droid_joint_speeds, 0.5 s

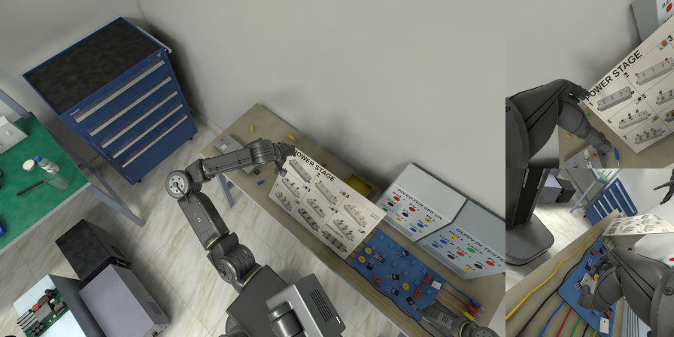R joints 99 85 -109 104 125 -68 -89, 406 -355 84, 12 0 -99, -8 100 -1, 11, tips 15 22 91, 15 54 92, 6 37 54, -8 35 49, -18 34 44. L joints 145 78 -115 119 89 -81 40, 448 330 313, 0 0 -100, -100 0 0, 81, tips 13 10 103, 18 -89 104, 3 -90 105, -11 -90 102, -24 -88 86. Torso joints 679. Base. Camera 44 30 1211, 30 36 -88, 69 -73 -7

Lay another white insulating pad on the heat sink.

[-0.01, 0.10, 0.03, 0.11, -0.04, -0.02, 0.03, 1.00, 0.000, 0.000, 0.000, 0.000, 0.000, 0.000, 0.000, 0.000, 0.000, 0.000, 0.000, 0.000, 0.000, 0.000, 0.000, 0.00, 0.00, 0.00, 0.00, 0.00, 0.00, 0.00, 0.00, 0.000, 0.000, 0.000, 0.000, 0.000, 0.000, 0.000, 0.000, 0.000, 0.000, 0.000, 0.000, 0.000, 0.000, 0.000, 0.000, 0.000, 0.000, 0.000]
